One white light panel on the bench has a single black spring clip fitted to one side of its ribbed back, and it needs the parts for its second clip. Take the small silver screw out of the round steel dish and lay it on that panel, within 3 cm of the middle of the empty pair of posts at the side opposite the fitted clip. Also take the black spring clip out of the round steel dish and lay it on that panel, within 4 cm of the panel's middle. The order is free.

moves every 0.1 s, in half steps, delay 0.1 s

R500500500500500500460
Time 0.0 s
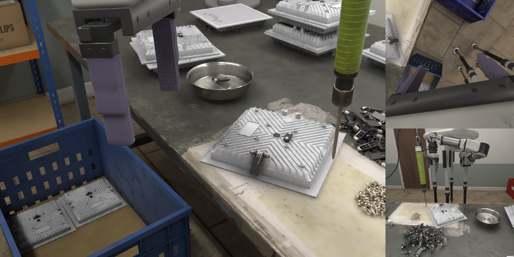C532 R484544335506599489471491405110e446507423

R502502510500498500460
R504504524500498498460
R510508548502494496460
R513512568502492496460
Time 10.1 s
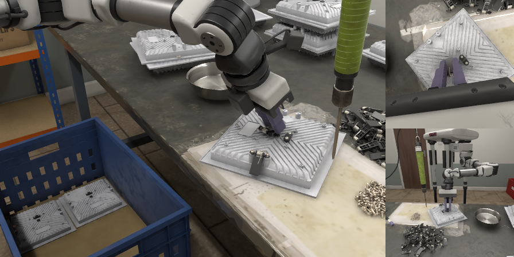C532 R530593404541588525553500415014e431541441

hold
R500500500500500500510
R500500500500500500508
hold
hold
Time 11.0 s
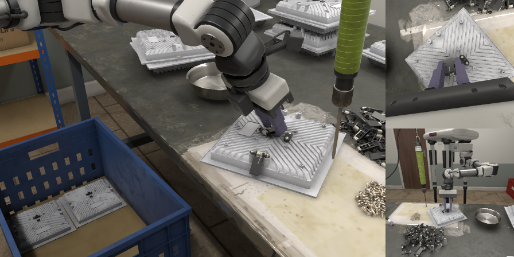C532 R530593404541588525553500415022e431541441

R500482502
R496470512
R492462528
R485466552
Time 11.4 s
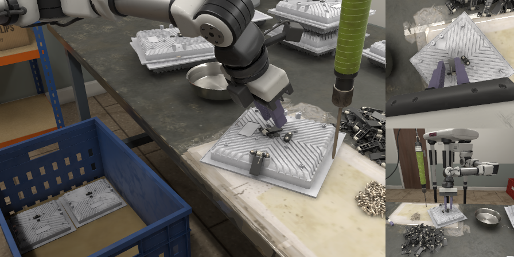C532 R530589406541587525553500415022e431539441

R477476574502498500500
R471486594502496498500
R469492604502494498500
R467498612
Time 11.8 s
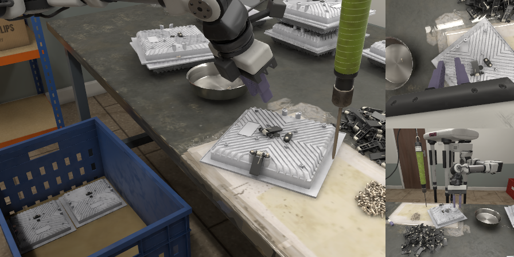C532 R525584422542587527554500416022e422537446

R467500610502496498500e438512521
R467504604502496498500
R471510592502496498500
R477516578500496500500
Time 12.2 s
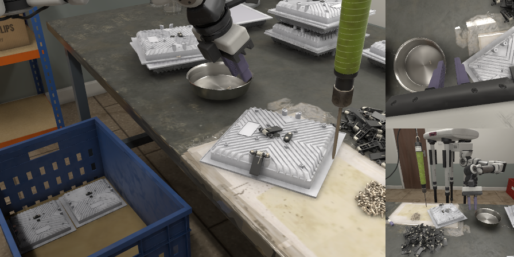C532 R519584443542586529557500418022e409538450

R481518562
R486516542
R492514528
R496508514
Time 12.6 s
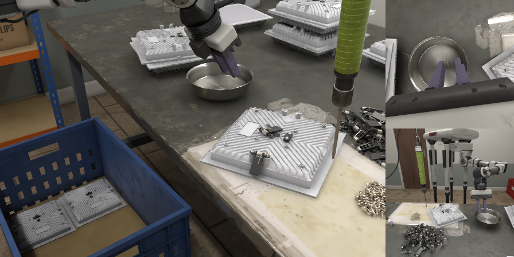C532 R516588454541586529558500418022e402540452

hold
hold
hold
R504512504500498500500
R508524508500496500500
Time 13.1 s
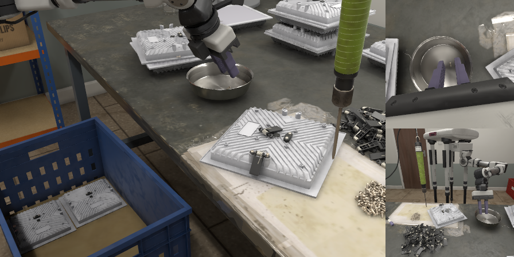C532 R515589456541586530558500418022e401541452

R508532510500494500500
R506530508
R504526504500496498500
R502522502
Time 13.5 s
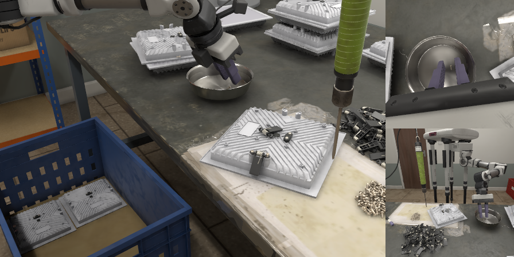C532 R517594457540586531560500420022e403544452

R500516500
R500510502
R500506500
hold
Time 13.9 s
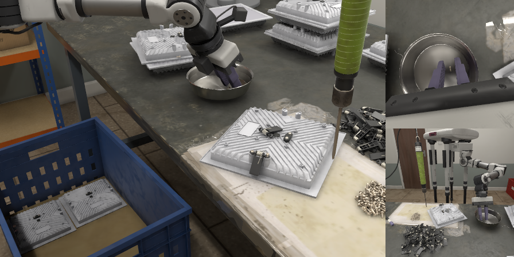C532 R517597457541586531561500421022e403546451

hold
R500502500500500502485
hold
hold
hold
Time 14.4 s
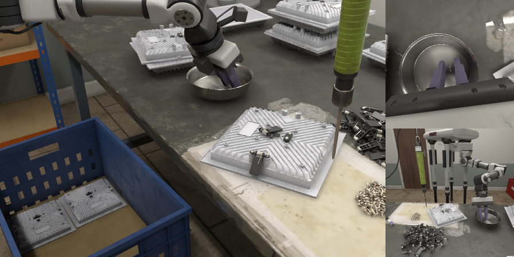C532 R517597457540586531561500421020e404545451

R498502502500500500497
R500502500
hold
R500502500500502500509
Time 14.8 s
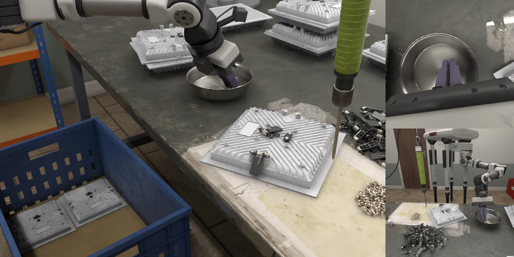C532 R517597458540586531561500421004e403545451

hold
R500502500500500500500
hold
hold
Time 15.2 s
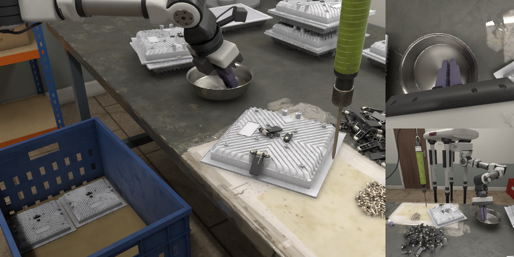C532 R517597458540586531561500421005e403545451

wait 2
R502488498
R502474496
R506454488500502500500
R512444474500506498500
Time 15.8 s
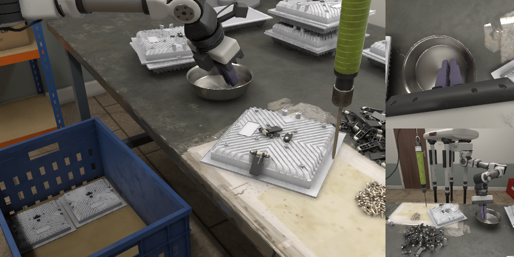C532 R517594457540586531561500421005e403544451

R529450448500512498500
R539464424502518496500
R547480408502524496500
R549488404502528494500
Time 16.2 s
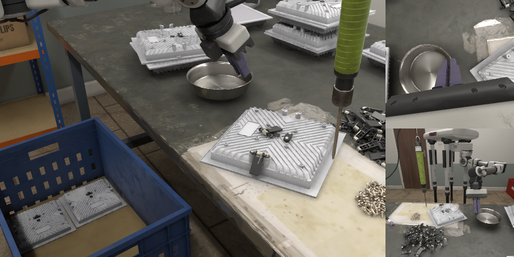C532 R522586448544585528555500416005e408540451

R549496406502530496500
R547502408502528496500
R543508416502524496500
R537512426500518496500
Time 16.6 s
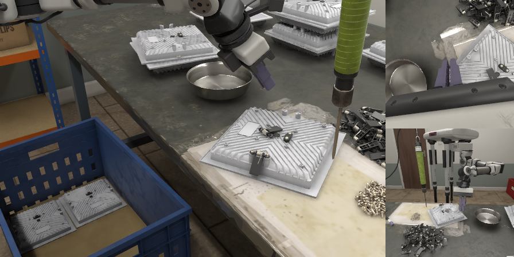C532 R532585427552583520536500407005e416540448

R531516440500512498500
R524518454500506498500
R516518468
R510514480
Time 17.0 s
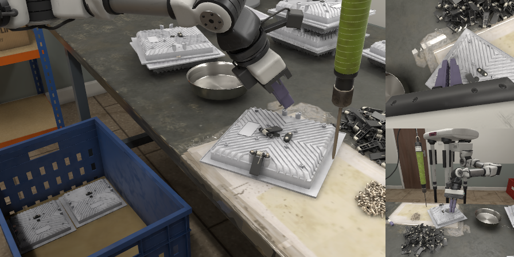C532 R538588415554582516528500404005e423542445

R506508490
hold
hold
hold
R504506502
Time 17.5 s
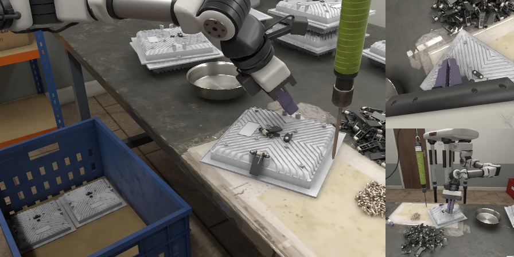C532 R539589413555582516528500404005e425543444

R506512502
R508516502
R506514502
R502510502
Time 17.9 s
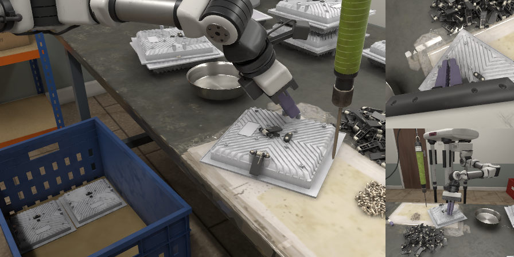C532 R540592414555582516528500404005e426544443

R500506500
R500504500
hold
hold
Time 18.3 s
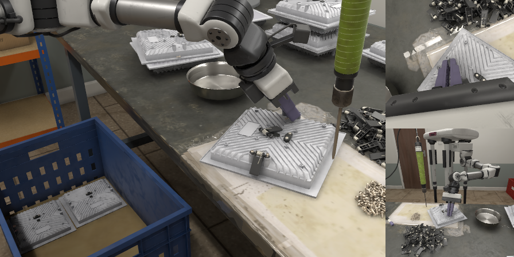C532 R540593414555582516528500404005e426545443

hold
R500498500500500500510
R500500500500500500505
hold
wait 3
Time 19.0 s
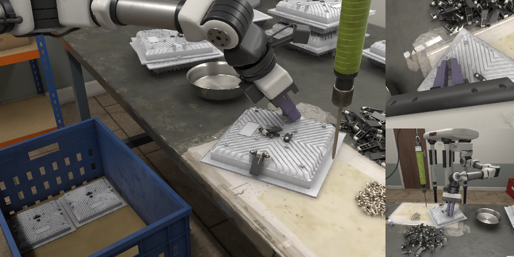C532 R540593414555582516528500404009e426545443

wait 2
R500496500
R500490500
R496482500
R492474498
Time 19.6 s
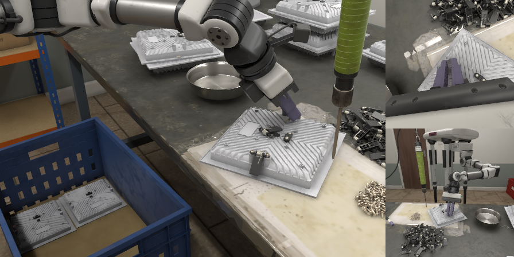C532 R540593414555582516528500404009e426544443

R488468496
R484466494
R482470494
R482476496
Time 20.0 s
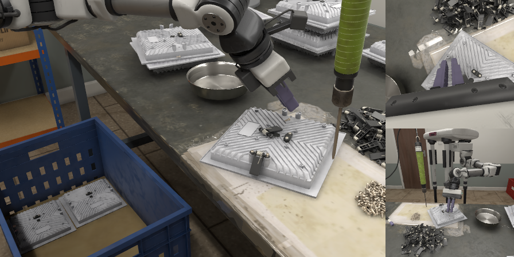C532 R539587413555582516528500404009e425541444

R488486496
hold
hold
R500500500
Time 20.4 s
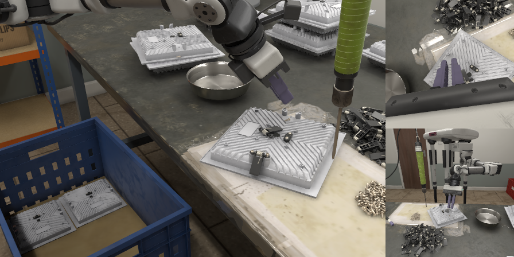C532 R536583412555582516528500404009e423540445

hold
R498498500500500500540
R494490498500500500540
R490478496500500500540
R482462494500500500540
R474452492500500500540
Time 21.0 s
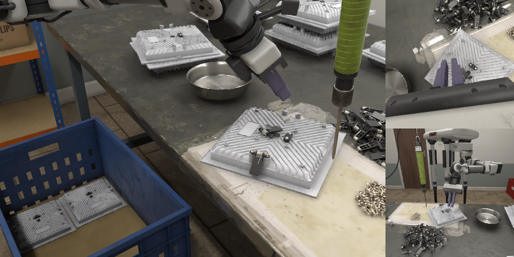C532 R534580412555582516528500404015e422539445

R464446488500500500540
R458444486500500502540
R460448486500500502540
R466458488500500500540
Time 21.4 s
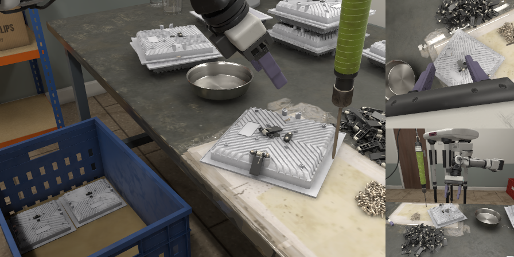C532 R527569410554582516528500404073e419533447

R472470490500500500530
R480478494
R488488498
hold
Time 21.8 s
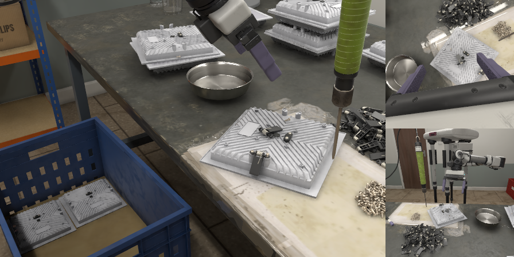C532 R522563408555582516528500404110e415529448

hold
hold
hold
hold
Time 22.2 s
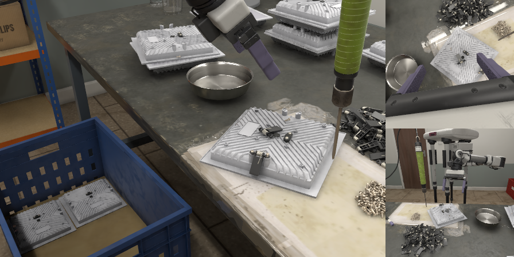C532 R521563408554582516528500404110e415529448

hold
hold
hold
hold
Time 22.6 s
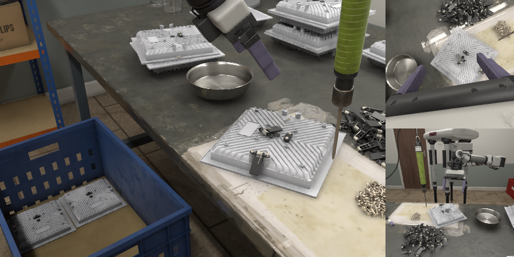C532 R521563408554582516528500404110e415529448

done
